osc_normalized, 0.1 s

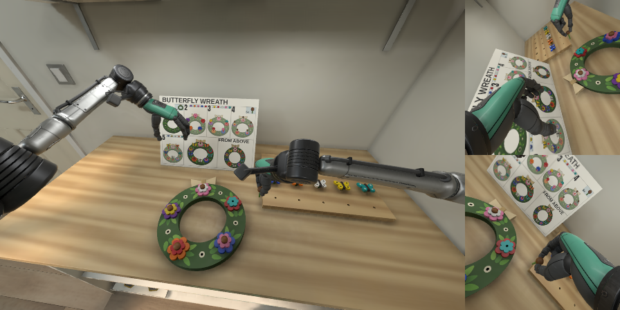R 451 -65 109, 0 1 -100, 97 22 0, 5, tips 16 33 125, 16 61 126, 7 45 63, -10 43 55, -22 42 51. L 620 251 177, 0 0 -100, -14 99 0, 78, tips 15 0 124, 21 -93 125, 4 -93 125, -12 -93 122, -27 -91 108. Base. Head 3 32. Camera 147 5 482, 78 4 -63, 5 -100 -1

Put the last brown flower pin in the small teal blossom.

[-0.002, 0.138, -0.016, -0.003, 0.001, 0.023, 1.00, 0.000, 0.000, 0.000, 0.000, 0.000, 0.000, 0.000, 0.000, 0.000, 0.000, 0.000, 0.000, 0.000, 0.000, 0.000, 0.000, 0.000, 0.000, 0.000, 0.000, 0.000, -0.62, 0.000, 0.000, 0.000, 0.000, 0.000, 0.000, 0.000, 0.000, 0.000, 0.000, 0.000, 0.000, 0.000, 0.000, 0.000, 0.000, 0.000, 0.000, 0.000, 0.000]
